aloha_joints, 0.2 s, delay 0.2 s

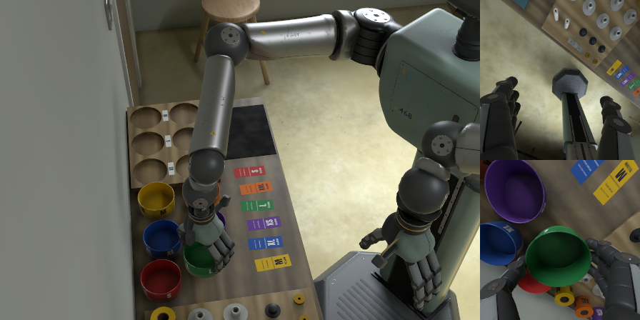R joints 101 29 -121 83 -65 12 37, 599 -217 918, 0 1 -100, -30 96 0, 93, tips 0 -59 145, 23 47 147, 0 52 146, -23 48 147. L joints 144 36 -122 118 -72 39 -104, 448 187 1183, 0 0 -100, 0 -100 0, 126, tips 0 76 145, 23 -74 147, 0 -74 147, -23 -74 147. Torso joints 778. Base. Camera 1073 473 2172, -43 -51 -74, -76 65 0
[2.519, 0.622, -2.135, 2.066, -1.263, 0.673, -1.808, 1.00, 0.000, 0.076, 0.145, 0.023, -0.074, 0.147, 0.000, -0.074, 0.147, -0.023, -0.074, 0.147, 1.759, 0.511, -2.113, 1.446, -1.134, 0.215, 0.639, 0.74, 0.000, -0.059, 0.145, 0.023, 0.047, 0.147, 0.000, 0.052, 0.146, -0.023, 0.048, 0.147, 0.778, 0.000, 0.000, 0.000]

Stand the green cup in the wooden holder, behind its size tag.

[2.517, 0.622, -2.135, 2.066, -1.261, 0.670, -1.808, 1.00, 0.000, 0.076, 0.145, 0.023, -0.074, 0.147, 0.000, -0.074, 0.147, -0.023, -0.074, 0.147, 1.855, 0.748, -2.165, 1.660, -1.150, 0.170, 0.587, 0.62, 0.000, -0.045, 0.145, 0.023, 0.040, 0.146, 0.000, 0.043, 0.147, -0.023, 0.040, 0.146, 0.779, 0.000, 0.000, 0.000]
